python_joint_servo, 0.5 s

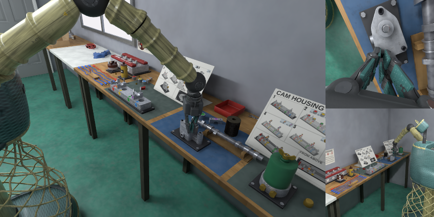R joints 128 16 -8 80 -4 -46 101, 847 -456 91, 0 0 -100, 91 -42 0, 8. Torso joints 655. Base. Camera 336 -1075 641, 43 75 -49, 87 -49 2
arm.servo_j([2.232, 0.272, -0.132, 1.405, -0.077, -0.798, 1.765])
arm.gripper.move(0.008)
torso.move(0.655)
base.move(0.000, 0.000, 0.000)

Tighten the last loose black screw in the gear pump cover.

arm.servo_j([2.203, 0.088, -0.342, 1.431, 0.309, -0.809, 2.643])
arm.gripper.move(0.000)
base.move(0.000, 0.000, -0.001)
